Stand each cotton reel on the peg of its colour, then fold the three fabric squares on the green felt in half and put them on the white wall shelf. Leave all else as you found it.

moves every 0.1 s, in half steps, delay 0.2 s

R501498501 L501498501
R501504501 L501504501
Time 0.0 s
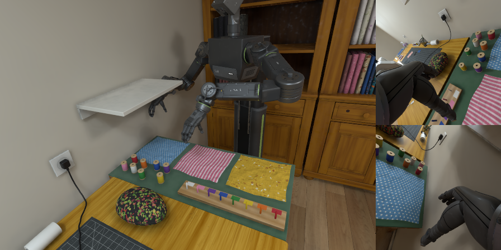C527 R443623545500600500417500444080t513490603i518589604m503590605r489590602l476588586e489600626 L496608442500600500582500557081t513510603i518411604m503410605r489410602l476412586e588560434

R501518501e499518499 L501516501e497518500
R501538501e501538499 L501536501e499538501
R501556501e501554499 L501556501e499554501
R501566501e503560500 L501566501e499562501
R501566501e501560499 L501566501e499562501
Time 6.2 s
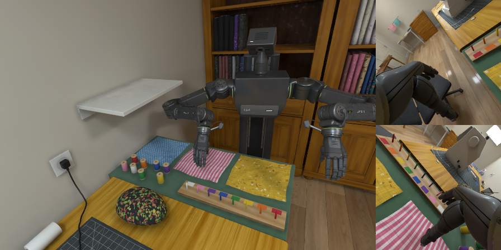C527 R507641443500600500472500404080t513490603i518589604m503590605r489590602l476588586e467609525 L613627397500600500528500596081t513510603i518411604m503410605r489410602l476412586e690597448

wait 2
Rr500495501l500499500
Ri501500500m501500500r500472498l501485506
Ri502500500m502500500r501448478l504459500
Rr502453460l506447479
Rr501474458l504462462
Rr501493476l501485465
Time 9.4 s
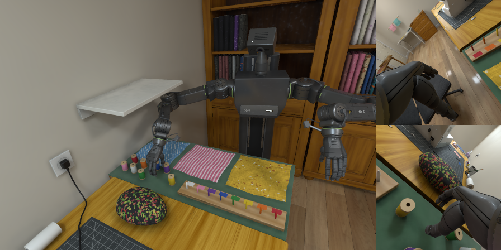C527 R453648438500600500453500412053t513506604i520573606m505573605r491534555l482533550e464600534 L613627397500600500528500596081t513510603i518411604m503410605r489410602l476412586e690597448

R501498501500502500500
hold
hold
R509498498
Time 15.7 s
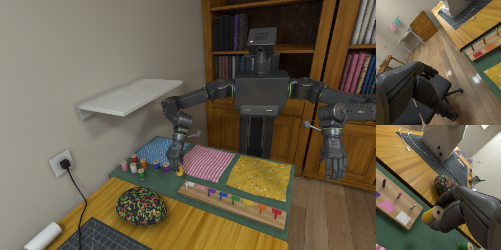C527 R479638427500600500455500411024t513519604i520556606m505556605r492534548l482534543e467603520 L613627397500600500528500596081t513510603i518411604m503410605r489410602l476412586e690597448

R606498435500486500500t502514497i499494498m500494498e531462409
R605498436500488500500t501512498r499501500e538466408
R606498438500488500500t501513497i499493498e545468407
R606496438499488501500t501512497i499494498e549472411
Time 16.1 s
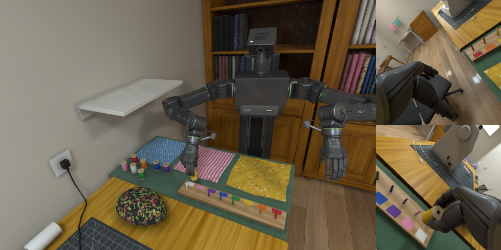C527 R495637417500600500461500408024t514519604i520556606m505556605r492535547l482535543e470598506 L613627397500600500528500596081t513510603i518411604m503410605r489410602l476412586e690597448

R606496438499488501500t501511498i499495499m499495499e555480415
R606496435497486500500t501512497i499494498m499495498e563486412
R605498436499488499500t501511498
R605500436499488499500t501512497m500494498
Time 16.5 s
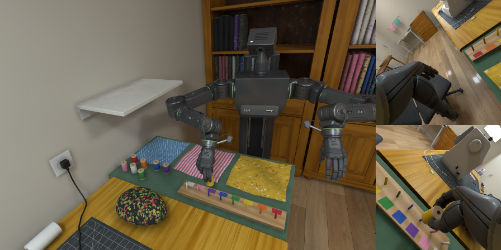C527 R511637407499600501467500406024t514519604i520556605m505556605r491536547l482535543e477593493 L614627397500600500528500596081t513510603i518411604m503410605r489410602l476412586e690597448

R602498439500488500500t501514497i499493498m500494498
R596498445500490500500t501516496i499492498m500493498
R586500451499492501500
R570508460
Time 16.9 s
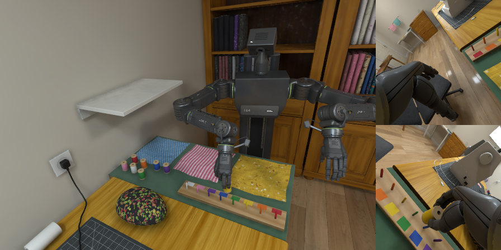C527 R527637397500600501473501404024t514519604i520556605m505556605r491536547l482535543e487593480 L614627397500600500528500596081t513510603i518411604m503410605r489410602l476412586e690597448

R554516470
R536524480t500511498i500495499m500495498
R520526490499500499500
hold
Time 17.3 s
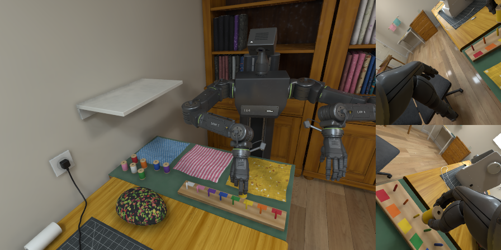C527 R539638390499600501476500403024t514519604i520556605m505556605r491536547l482535543e497594472 L614627397500600500528500596081t513510603i518411604m503410605r489410602l476412586e690597448

R503510500
hold
hold
hold
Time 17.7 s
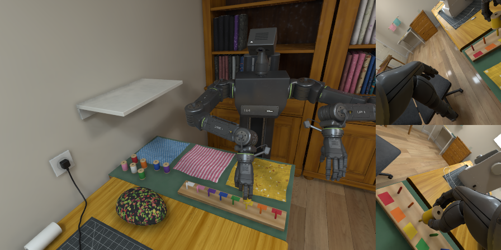C527 R542642388500600500476500403024t513519605i520556605m505556605r491536547l482535543e500596471 L614627397500600500528500596081t513510603i518411604m503410605r489410602l476412586e690597448

hold
R500500503
R499502501
R497506503
R497510503
R498512504
R500514503
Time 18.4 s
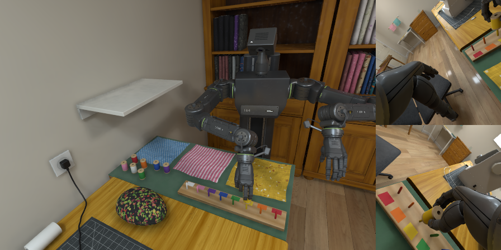C527 R542643388500600500476500403024t513519605i520556605m505556605r491536547l482535543e500596471 L614627397500600500528500596081t513510603i518411604m503410605r489410602l476412586e690597448

R500514503
R500514503e503504500
R500514503e501502501
R500514503
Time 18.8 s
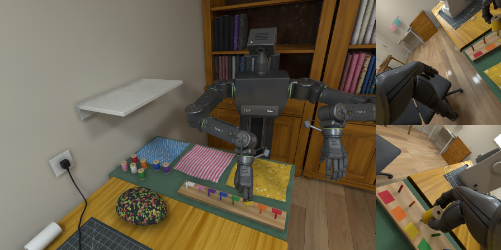C527 R542645388500600500476500403024t513519605i520556605m505556605r491536547l482535543e500597471 L614627397500600500528500596081t513510603i518411604m503410605r489410602l476412586e690597448

R500514503
R499514501
R499512501
R499512501
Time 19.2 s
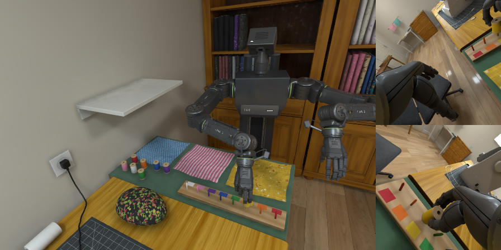C527 R542647388500600500476500403024t513519605i520556605m505556605r491536547l482535543e500598471 L614627397500600500528500596081t513510603i518411604m503410605r489410602l476412586e690597448

R500514503
R500514503
R498514504
R500514503
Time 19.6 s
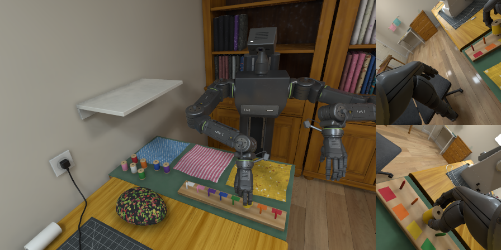C527 R542649388500600500476500403024t513519605i520556605m505556605r491536547l482535543e501599471 L614627397500600500528500596081t513510603i518411604m503410605r489410602l476412586e690597448

R499514501
R499512501
R499510501
R500508503
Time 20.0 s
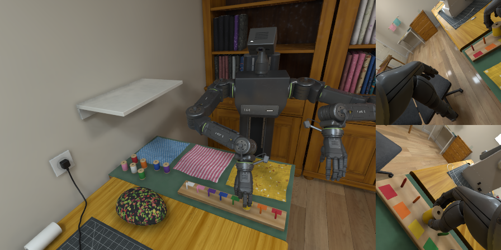C527 R542652388500600500476500403024t513519605i520556605m505556605r491536547l482535543e501600471 L614627397500600500528500596081t513510603i518411604m503410605r489410602l476412586e690597448

hold
hold
Rt500513497i498493498
Rt501514496m501494498
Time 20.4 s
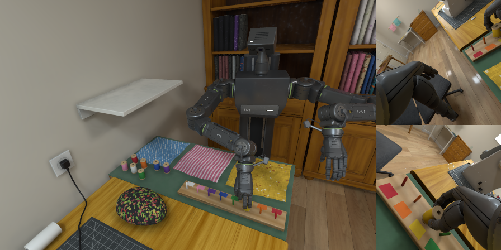C527 R542653388500600500476500403024t513519605i520556605m505556605r491536547l482535543e501601471 L614627397500600500528500596081t513510603i518411604m503410605r489410602l476412586e690597448

R497502503t501516496i498492498m500493498
Ri499492498m500493498
Rt501512498i500494499m500495499
Rt500504499i500498499m500498499
Rt500499500i500501500m500501500
Rt500499500
Rt500498500i499502500m500502500
Rt500498500i500503500m500503500
R500498503t500495500i500507500m500507500r500499501l500500501
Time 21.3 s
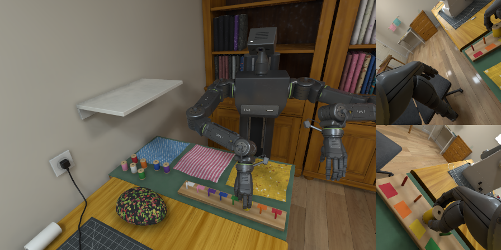C527 R542653388500600500476500403027t513517604i520557605m505558605r491536547l482535543e501601471 L614627397500600500528500596081t513510603i518411604m503410605r489410602l476412586e690597448

Rt500490500i500512500m500512500r500499504
Rt500490500i500512500m500512500r500499503l500499503
Rt500493500r500499506l501498505
hold
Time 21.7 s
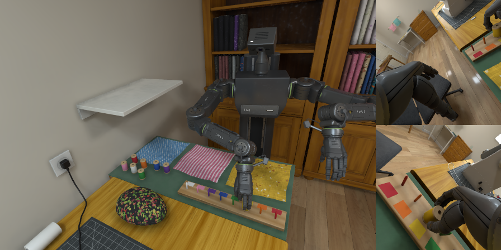C527 R541653388500600500476500403039t513513605i519564605m505565605r491535548l481535543e501601471 L614627397500600500528500596081t513510603i518411604m503410605r489410602l476412586e690597448

Rr500499504l500500503
Rr500500502l500500501
Rl500500501
hold
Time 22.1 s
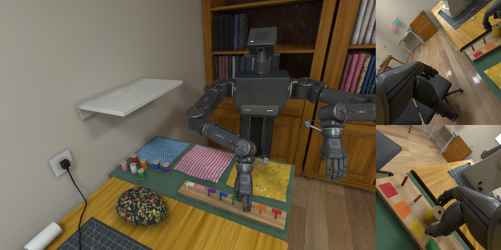C527 R542653388500600500476500403054t513506604i519572605m505573605r491534555l482533549e501601471 L614627397500600500528500596081t513510603i518411604m503410605r489410602l476412586e690597448

Rl501500501
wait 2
R500490503l500500501
R500482503
R500470503
R499460501
R494448505
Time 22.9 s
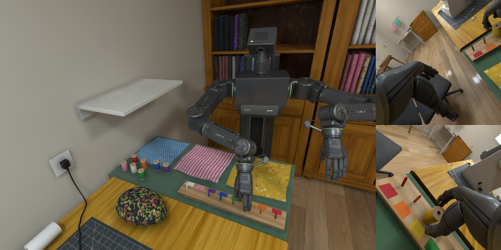C527 R542652388500600500476500403054t513506604i519572605m505573605r491534555l482533550e501601471 L614627397500600500528500596081t513510603i518411604m503410605r489410602l476412586e690597448

R487442509
R467450520e468470516
R444462530
R422478542500502500500
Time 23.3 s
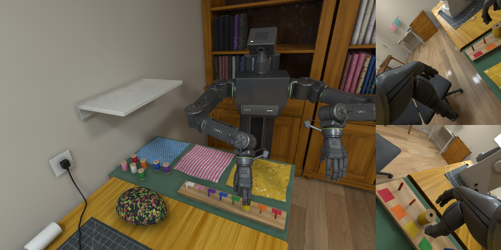C527 R541645388500600500476500403054t513506604i519572605m505573605r491534555l482533550e500598472 L614627397500600500528500596081t513510603i518411604m503410605r489410602l476412586e690597448

R407488550500506500500
R399496555500510500500
R391498559500510500500
R388500562500512500500e430498578
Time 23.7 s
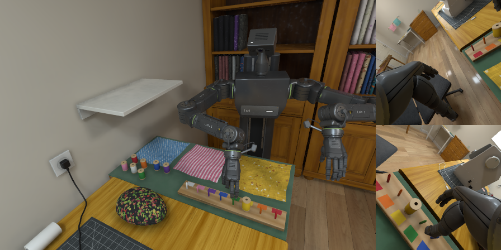C527 R529641394500600500475500403054t513506604i519572605m505573605r491534555l482533550e491595477 L614627397500600500528500596081t513510603i518411604m503410605r489410602l476412586e690597448

R387500560500512500500e436494578
R387500560501512499500e443494577
R387500560501512499500e447492578
R386498562500512500500
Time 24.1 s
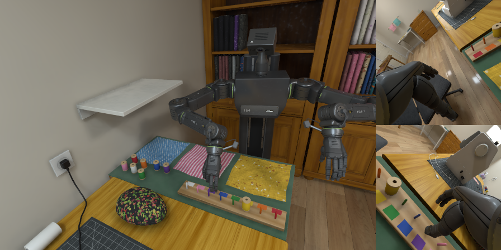C527 R512641403500600499469499405054t513506604i519572605m505573605r491534555l482533550e480595489 L614627397500600500528500596081t513510603i518411604m503410605r489410602l476412586e690597448

R386498562500512500500
R387498563500512500500
R388500562501510501500
R387500560501510501500
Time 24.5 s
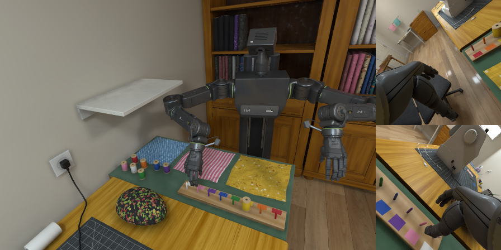C527 R495641412500600499463499407054t513506604i519572605m505573605r491534555l482533550e472594502 L614627397500600500528500596081t513510603i518411604m503410605r489410602l476412586e690597448

R387500560501510501500
R387500560500512500500
R388498562500512500500
R387498563500512500500e486488567
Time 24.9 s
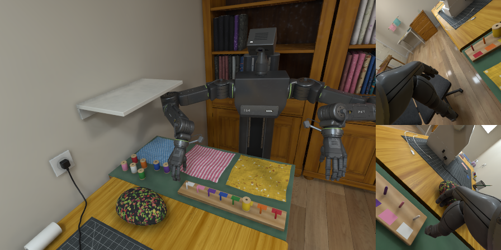C527 R476641422500600500457500410054t513506604i519572605m505573605r491534555l482533550e466593517 L613627397500600500528500596081t513510603i518411604m503410605r489410602l476412586e690597448

R388498562500512500500
R387498560500512500500
R387498560500512500500
R391500559500512500500
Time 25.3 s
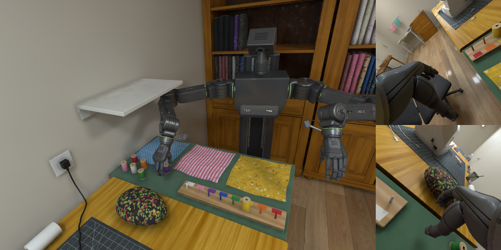C527 R460641430500600500452500412054t513506604i519572605m505573605r491534555l482533550e464592525 L613627397500600500528500596081t513510603i518411604m503410605r489410602l476412586e690597448

R396500558500510500500
R403500554500510503500
R410498550
R420502543
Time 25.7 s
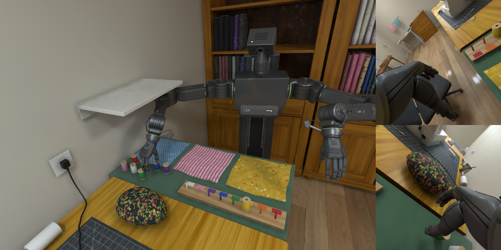C527 R444642439501600500447500415054t513506604i519572605m505573605r491534555l482533550e463591533 L613627397500600500528500596081t513510603i518411604m503410605r489410602l476412586e690597448

R432508538500502500500
R449520528
R465528521
R481532512
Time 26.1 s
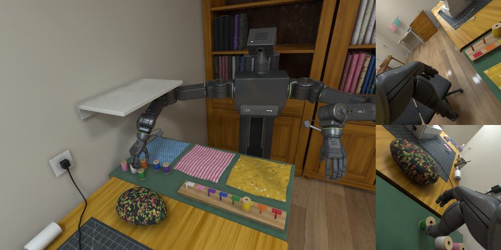C527 R431642445500600500445500416054t513506604i519572605m505573605r491534555l482533550e463591537 L613627397500600500528500596081t513510603i518411604m503410605r489410602l476412586e690597448

R493528507
R498520504
hold
hold
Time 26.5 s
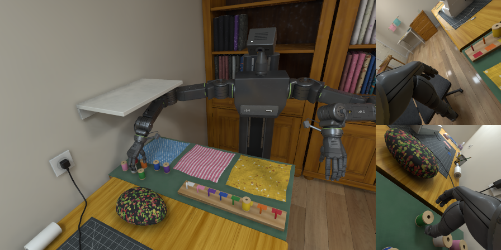C527 R428647447500600500445500416054t513506604i519572605m505573605r491534555l482533550e463592538 L613627397500600500528500596081t513510603i518411604m503410605r489410602l476412586e690597448

hold
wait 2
R501508501e499506496 L501510501e499512499
R501524501e499522496 L501526501e499528499
R501540501e500540497 L501542501e499544499
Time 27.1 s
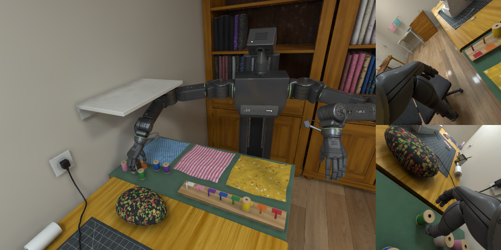C527 R428648447500600500445500416054t513506604i519572605m505573605r491534555l482533550e463592537 L613627397500600500528500596081t513510603i518411604m503410605r489410602l476412586e690597448

R501548501e500550497 L501548501e499550499
R501540501e500546497 L501542501e500544500
R501524501
hold
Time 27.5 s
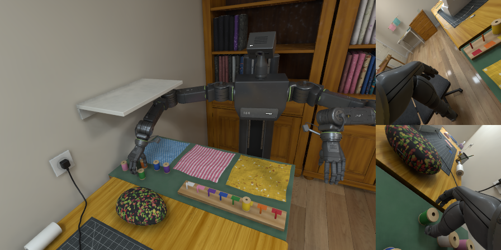C527 R428654447500600500445500416054t513506604i519572605m505573605r491534555l482533550e463599537 L613633397500600500528500596081t513510603i518411604m503410605r489410602l476412586e690604448

hold
hold
hold
Rt500504500i500496500m500496500
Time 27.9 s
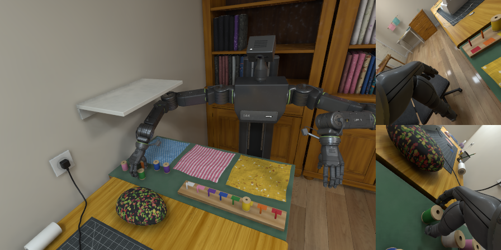C527 R428657447500600500445500416054t513506604i519572605m505573605r491534555l482533550e463600537 L613635397500600500528500596081t513510603i518411604m503410605r489410602l476412586e690605448

Rt500505500i500495500m500495500
Rt500505500i500495500m500495500
Rt500505500i500495500m500495500
Rt500504500i500495500m500495500
Rt500504500i500495500m500495500
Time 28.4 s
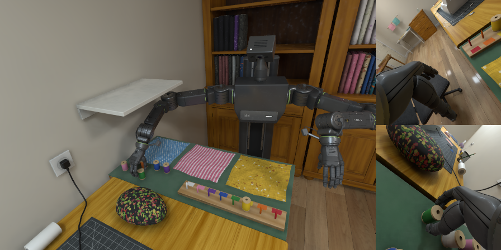C527 R428657447500600500445500416045t513510605i519567605m505568605r491534555l482533550e463600537 L613636397500600500528500596081t513510603i518411604m503410605r489410602l476412586e690605448

Rt500504500i500495500m500495500
Rt499504500i500495500m500495500
Rt499504500i500495500m500495500
Rt500504500i500495500m500495500
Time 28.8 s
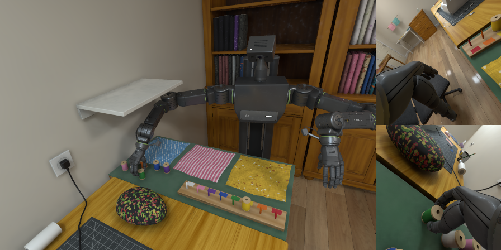C527 R428657447500600500445500416034t513515605i519561605m505562605r491534555l482533550e463600537 L613636397500600500528500596081t513510603i518411604m503410605r489410602l476412586e690605448

Rt500505500i500495500m500495500
Rt501500500i501500500m500495500
Rt500502500i500499500m500499500
Rt501508499i500496499m500498499r500500499l500500499
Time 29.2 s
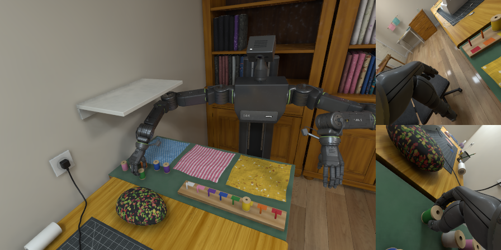C527 R428657447500600500445500416026t512518605i520557606m505556606r491534555l482533550e463600537 L613636397500600500528500596081t513510603i518411604m503410605r489410602l476412586e690605448

Rt501515497i499493499m500496498r500500497l500500498
Rt501515496i499493498m500494497l501500498
Rt500515496i499491498m500493497l501500498
Rm500492497r500500498l501501498
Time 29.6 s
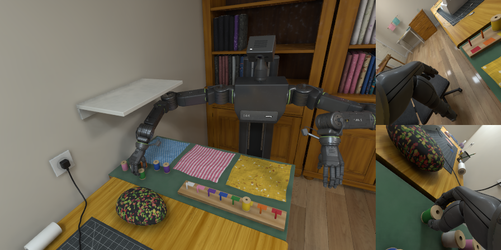C527 R428657447500600500445500416024t513519605i520557606m505556605r491534554l482533549e463600537 L613636397500600500528500596081t513510603i518411604m503410605r489410602l476412586e690605448

Rr500500498
Rt501515497r500500498l500500498
Rm499493498r500500498l500500498
Rt502516496r500500498
